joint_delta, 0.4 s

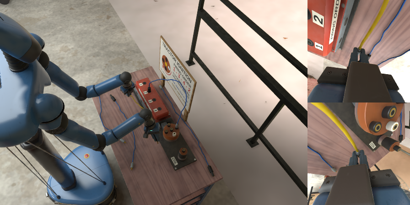R joints -3 17 93 -21 -99 -59, 572 -271 930, 18 -34 -92, 81 -49 34, 11. L joints -13 19 93 -10 -110 -64, 544 144 936, 7 15 -99, -96 -27 -11, 11. Torso joints 735. Base. Camera 226 -909 2319, 26 53 -81, 90 -43 1

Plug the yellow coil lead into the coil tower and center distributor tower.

R588535498575546571489 L458542475592540635489 B500500500
